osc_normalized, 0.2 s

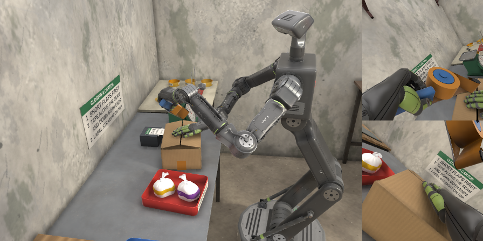R 517 133 96, 34 17 -93, 84 40 38, 30, tips 55 104 74, 27 145 95, 4 154 101, -18 146 97, -40 124 83. L 559 297 388, 39 -32 -86, -77 41 -49, 16, tips 19 -23 125, 22 -55 125, 5 -53 123, -11 -48 113, -23 -40 102. Base. Camera 12 1485 959, 34 -83 -45, -93 -35 -5

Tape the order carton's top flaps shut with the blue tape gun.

[0.004, 0.001, -0.098, 0.019, -0.049, 0.002, 0.39, 0.000, 0.000, 0.000, 0.000, -0.007, 0.006, 0.000, 0.000, 0.000, 0.000, 0.000, 0.000, 0.000, 0.000, 0.000, 0.008, -0.105, 0.046, 0.165, -0.091, -0.105, 0.99, 0.000, 0.000, 0.000, 0.000, 0.000, 0.000, 0.000, 0.000, 0.000, 0.000, 0.000, 0.000, 0.000, 0.000, 0.000, 0.000, 0.000, 0.000]
